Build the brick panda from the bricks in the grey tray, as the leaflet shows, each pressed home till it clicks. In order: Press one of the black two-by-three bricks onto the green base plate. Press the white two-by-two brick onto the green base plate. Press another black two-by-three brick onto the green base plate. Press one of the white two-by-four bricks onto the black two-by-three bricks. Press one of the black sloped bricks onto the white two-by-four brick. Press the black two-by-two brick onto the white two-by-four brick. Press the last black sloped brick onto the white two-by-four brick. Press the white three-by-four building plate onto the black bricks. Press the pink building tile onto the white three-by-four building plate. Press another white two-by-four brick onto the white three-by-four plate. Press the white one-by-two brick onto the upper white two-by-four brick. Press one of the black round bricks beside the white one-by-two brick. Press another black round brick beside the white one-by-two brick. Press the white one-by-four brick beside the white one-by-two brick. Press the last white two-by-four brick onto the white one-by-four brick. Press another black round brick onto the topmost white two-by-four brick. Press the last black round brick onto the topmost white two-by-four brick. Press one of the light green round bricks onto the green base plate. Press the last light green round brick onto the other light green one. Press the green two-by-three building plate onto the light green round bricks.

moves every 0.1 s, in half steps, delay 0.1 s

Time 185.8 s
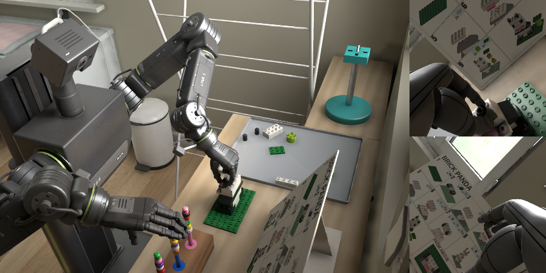C538 R468643367534594501594466502081t513490603i518589604m503590605r489590602l476588586e367645350 L499687442500600501409500542008t513476605i514449606m506462552r491464547l482465543e487618524

Lt500506499i500492499m500501504r500502502l500501502
Lt499503499i499493499m500500504r500502503l501502503
Lm500501507r500502505l500502505
Lm500501506l500501502
Lm500501505l500500501
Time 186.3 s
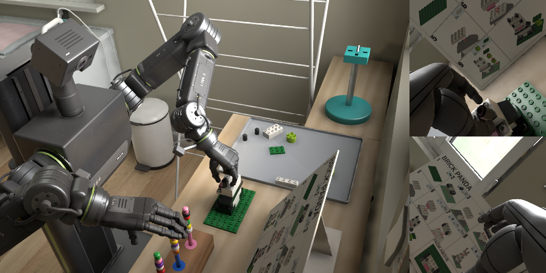C538 R468643367534594501594466502081t513490603i518589604m503590605r489590602l476588586e367645350 L499687442500600501409500542016t513480604i513441605m506463558r492466551l482467547e487618524

Lr500500502l501500501
Lm500500502
Lr500500502
L494486504r500500502l500500501
L489466507l500500501
L479458512l500500502e481478512
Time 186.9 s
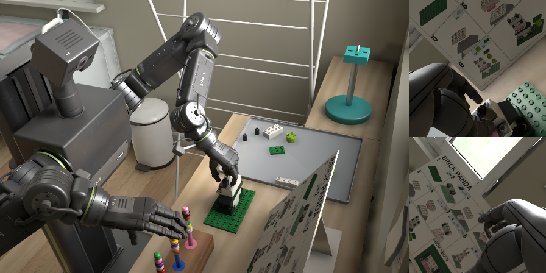C538 R468643367534594501594466502081t513490603i518589604m503590605r489590602l476588586e367645350 L499686442500600500409500542015t512480604i513441605m506464562r492466554l482467548e487618524

L471470515r500500501
L472492514
L482512511
L492520506
L497518503
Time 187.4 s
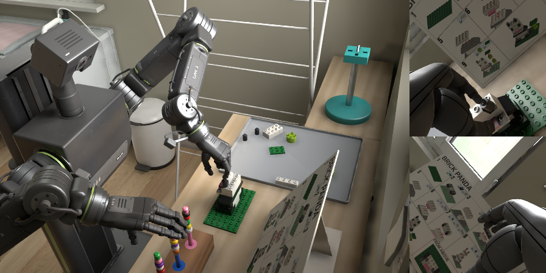C538 R468643367534594501594466502081t513490603i518589604m503590605r489590602l476588586e367645350 L494682444500600500409500542015t512480604i513441605m506464562r492466556l482467550e485615526

L499514502
hold
Li500501500
Li500501501
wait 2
L499496504
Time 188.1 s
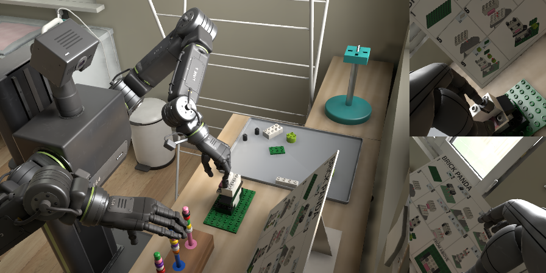C538 R467643367534594501594466502081t513490603i518589604m503590605r489590602l476588586e367645350 L494683444501600500409501542015t512480604i512442605m506464562r492466556l482467550e485616526

L499478504
L499458504
L497444503
L497456503
hold
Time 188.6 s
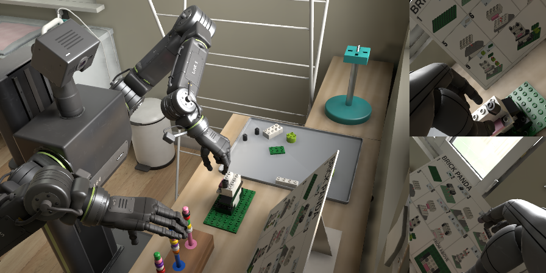C538 R468643367534594501594466502081t513490603i518589604m503590605r489590602l476588586e367645350 L494678444500600501409500542015t512480604i513442606m506464562r492466556l482467550e484614527

hold
hold
hold
L511490506t500502500i500497499
L527482507t500504500i500495499e498500512
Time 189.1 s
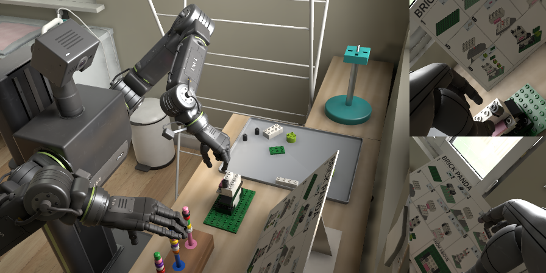C538 R468643367534594501594466502081t513490603i518589604m503590605r489590602l476588586e367645350 L494675444500600501409500542015t512480604i513442606m506464562r492466556l482467550e483614528

L561482513i500496500e505510521
L593490520e514524526
L619502524498502499500e524538529
L632512527e527546524
L639522527498504499500e530548517
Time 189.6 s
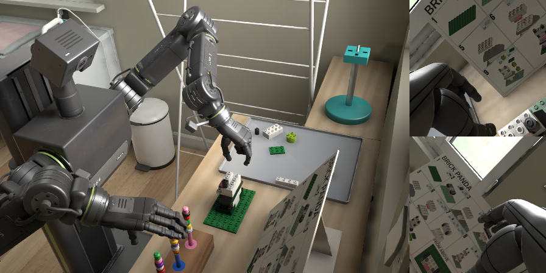C538 R468643367534594501594466502081t513490603i518589604m503590605r489590602l476588586e367645350 L508673447500600501410499543021t512484604i513437605m506464563r492466556l482467550e485617532

L641528528e531550509
L639536527501504498500e532550499
L639542527e531552490
L634550528499504497500e531554483
L631556526
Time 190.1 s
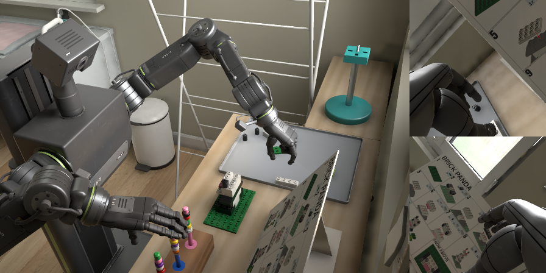C538 R468643367534594501594466502081t513490603i518589604m503590605r489590602l476588586e367645350 L537679452499600501411499545021t512484604i513437606m506464563r492466556l482467550e491627534

L623568524499504497500
L613578522
L589584518
L561582513499502497500
L532568507
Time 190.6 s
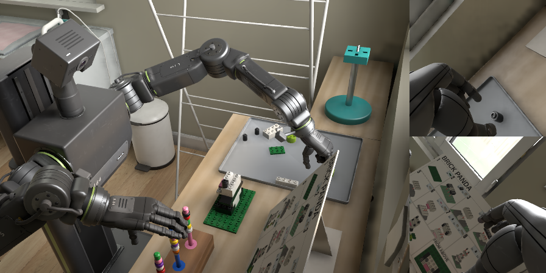C538 R468643367534594501594466502081t513490603i518589604m503590605r489590602l476588586e367645350 L564696457499600500412499547021t512484604i513437606m506464563r492466556l482467550e498641528

L514548503e506522487
L502526501e503508491
hold
hold
hold
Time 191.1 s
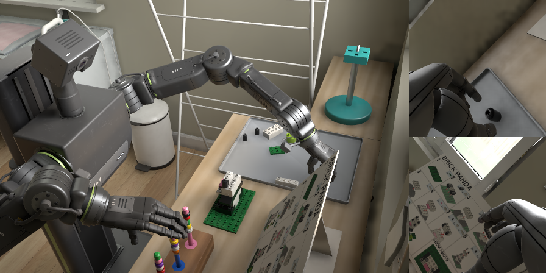C538 R468643367534594501594466502081t513490603i518589604m503590605r489590602l476588586e367645350 L567704457500600500412500548021t512484604i513437606m506464563r492466556l482467550e499646526

L499510502t500497500i500503500
L497520501t500495500i500506500
L497526501
L497524501t500496500i500506500
L499516502t500497500i500506500
Lt500497500i500506500
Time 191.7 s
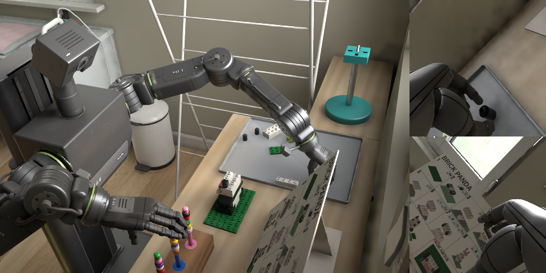C538 R468643367534594501594466502081t513490603i518589604m503590605r489590602l476588586e367645350 L567708457500600500412500548013t512479604i513443606m506464563r492466556l482467550e500647526

Lt500497500i501506500
Lt500496500i501506500
Li501506500
L497496501t501500500i500504499
L497484501t501496499i501507498m500500499r500500499l500500499
